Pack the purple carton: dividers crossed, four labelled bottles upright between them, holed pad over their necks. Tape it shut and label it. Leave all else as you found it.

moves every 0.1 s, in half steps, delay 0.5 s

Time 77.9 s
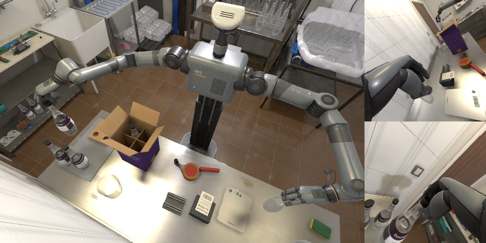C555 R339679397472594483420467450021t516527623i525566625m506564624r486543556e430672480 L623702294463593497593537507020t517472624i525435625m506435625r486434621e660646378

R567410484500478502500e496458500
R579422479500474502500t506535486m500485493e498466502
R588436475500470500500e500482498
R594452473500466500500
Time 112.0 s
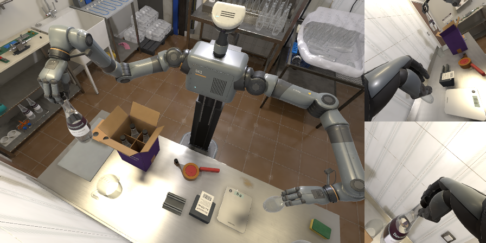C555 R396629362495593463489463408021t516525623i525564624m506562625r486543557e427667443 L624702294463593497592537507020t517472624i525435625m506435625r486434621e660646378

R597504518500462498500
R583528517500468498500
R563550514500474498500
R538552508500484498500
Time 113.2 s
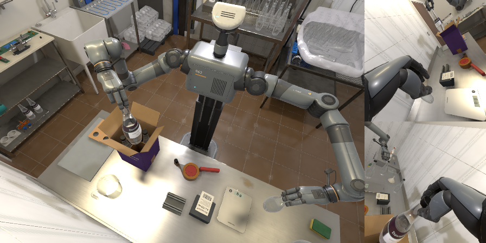C555 R445641367517593467545463419021t518525623i525564624m506561625r486543557e432683444 L624702294463593497592537507020t517472624i525435625m506435625r486434621e660646378

R500520500504500502500
R500538500506500502500
R502550500508500502500
R502562500508500502500
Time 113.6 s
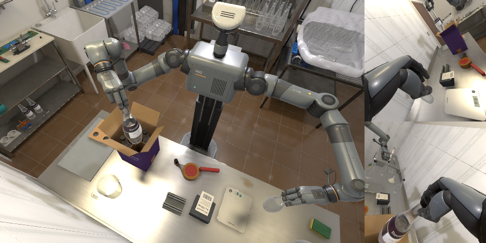C555 R445642367517593467545463419021t518525623i525564624m506561625r486543557e432683444 L624702294463593497592537507020t517472624i525435625m506435625r486434621e660646378

R502576500
R502578500
R502572502500500502500
R500562502
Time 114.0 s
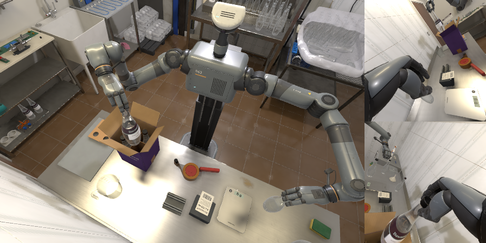C555 R445647367517594470545465418021t517525623i525564624m506562625r486543557e433685446 L624702294463593497592537507020t517472624i525435625m506435625r486434621e660646378

R502556502
R502552502
R502550502e525528517
R502556502
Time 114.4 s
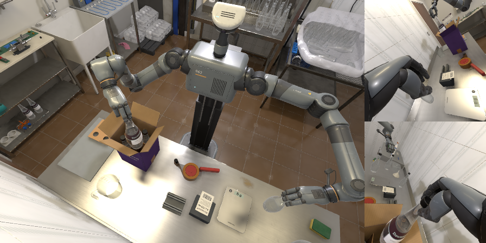C555 R445664367516595473545469416021t517525623i525564624m506562625r486543557e438694452 L624702294463593497592537507020t517472624i525435625m506435625r486434621e660646378

R502568502
R500578502
R500584502
R500588500
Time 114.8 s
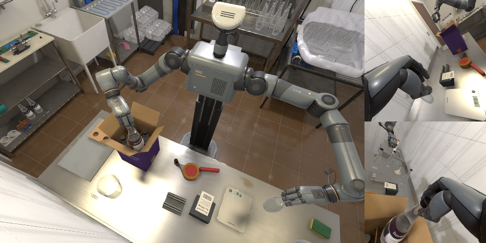C555 R445678367515595473546469417021t517525623i525564624m506562625r486543557e443701459 L624702294463593497592537507020t517472624i525435625m506435625r486434621e660646378

R500590500500500500500
R500586502
R500584502
R500570502
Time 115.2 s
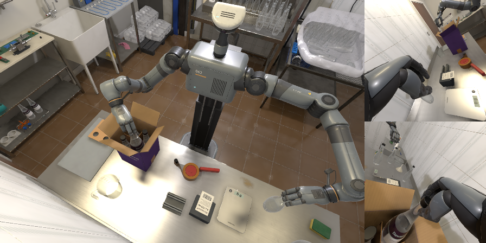C555 R445694367515595473546469416021t517525623i525564624m506562625r486543557e450708465 L624702294463593497592537507020t517472624i525435625m506435625r486434621e660646378

R500550502
R502534502
R502524502e514508501
R502516500t501519494i499492497m500491496
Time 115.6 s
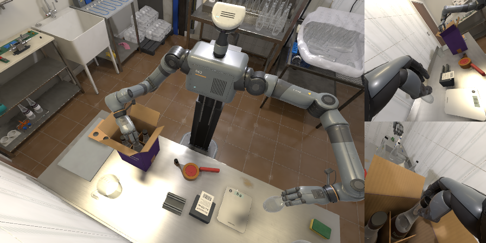C555 R445715367516595474545469416021t517525623i525564624m506562625r486543557e457713471 L624702294463593497592537507020t517472624i525435625m506435625r486434621e660646378

R502506500t500501500i500499500m500499500
Rt500499500i500501500m500501500
R500502498502500500500t500498500i500501500m500501500
Rt500499500i500502500m500502500
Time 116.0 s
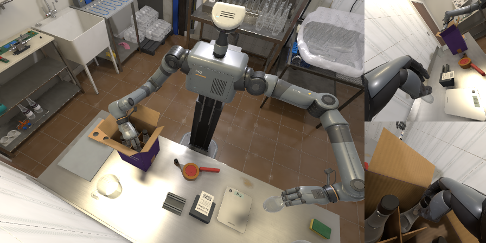C555 R445728367516595474546469416021t517525623i525564624m506562625r486543557e462715474 L624702294463593497592537507020t517472624i525435625m506435625r486434621e660646378

Rt500498500i500502500m500502500
Rt500493500i501509500m500511499r500499504
Rt500495500i501511500m500513498r500499505
Rt500497500i501509500r500499505
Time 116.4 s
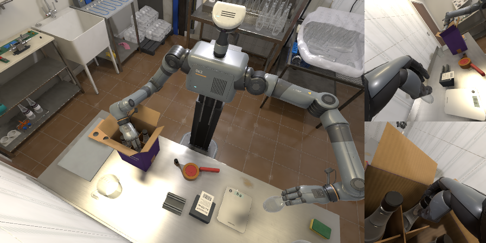C555 R445730367515595473546469417024t517523624i525565624m506563625r486543557e463715474 L624701294463593497592538507020t517472624i525435625m506435625r486434621e660646378

Ri500502500m500503500r500499505
Ri500498500m500499501r500499505
Rt500501500m500497501r500499504
hold
